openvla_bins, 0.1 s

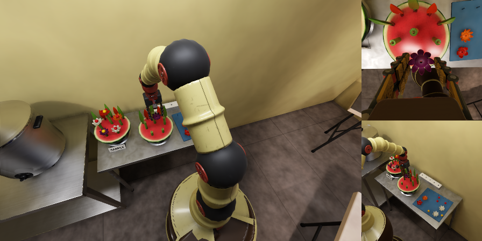R -151 -35 922, 0 58 81, 94 -27 19, 55. Camera 982, 0 -59 -80

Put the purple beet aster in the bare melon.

117 138 134 128 129 130 104
